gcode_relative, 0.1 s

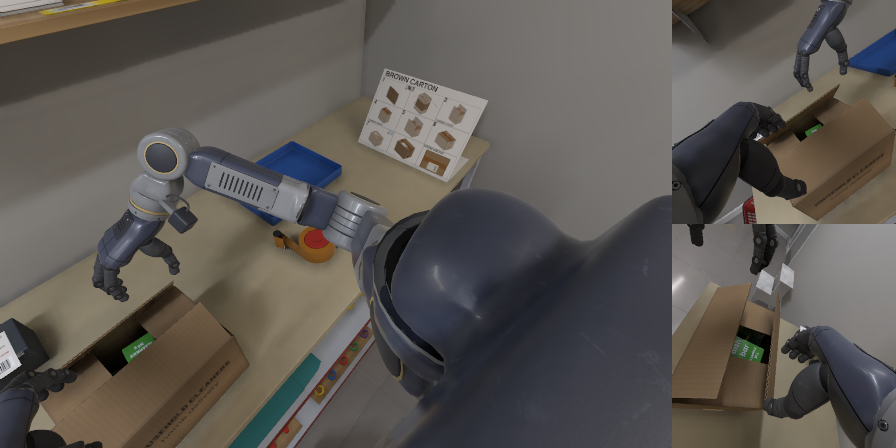R 521 -101 291, 0 3 -100, 27 96 3, 69, tips 15 7 124, 21 91 126, 4 90 125, -13 91 122, -27 88 110. L 393 62 311, 20 -26 -95, -95 19 -25, 81, tips 15 1 124, 21 -94 125, 4 -95 125, -13 -95 121, -28 -96 107. Base. Head -52 47. Camera 83 -63 757, 41 -54 -73, -79 -61 0

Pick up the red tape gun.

T1 G91 G1 X-3.0 Y-27.2 Z-3.3 A0.4 B0.2 C-5.2 S50.0
T1 M100 (index) 0.0 -2.7 0.0
T1 M100 (middle) 0.0 -3.0 0.1
T1 M100 (ring) 0.0 -3.8 0.0
T1 M100 (little) 0.1 -1.2 -0.2
T2 G91 G1 X0.0 Y0.0 Z0.0 A0.0 B0.0 C0.0 S81.1
